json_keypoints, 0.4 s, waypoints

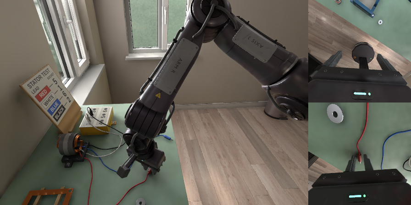R 397 -424 19, -18 -11 -98, 51 -86 0, 24. L 466 120 280, 0 0 -100, 0 -100 0, 110. Base. Camera 549 -98 534, -39 -74 -56, -88 47 -1
{"right": {"points": [419.0, -411.0, 136.5, 385.7, -404.6, 19.2, 408.2, -442.7, 19.1]}, "left": {"points": [465.9, 119.8, 400.2, 465.6, 55.0, 280.1, 465.6, 185.0, 280.3]}, "base": [0.0, 0.0, 0.000]}

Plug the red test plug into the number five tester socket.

{"right": {"points": [419.2, -410.8, 130.8, 386.1, -404.5, 13.5, 408.6, -442.5, 13.4]}, "left": {"points": [465.8, 120.2, 400.1, 465.6, 55.2, 280.1, 465.6, 185.2, 280.2]}}
